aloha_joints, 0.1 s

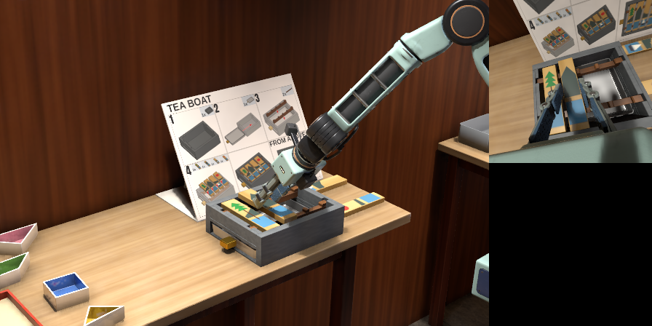R joints -15 34 22 109 94 -32 107, 605 239 106, 64 -3 -77, -5 -100 0, 39. Torso joints 406. Base. Camera -618 1421 943, 68 -61 -40, -67 -75 1
[-0.255, 0.586, 0.382, 1.894, 1.645, -0.557, 1.863, 0.28, 0.406, 0.000, 0.000, 0.000]

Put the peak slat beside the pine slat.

[-0.261, 0.596, 0.375, 1.896, 1.623, -0.554, 1.887, 0.21, 0.406, 0.000, 0.000, 0.000]
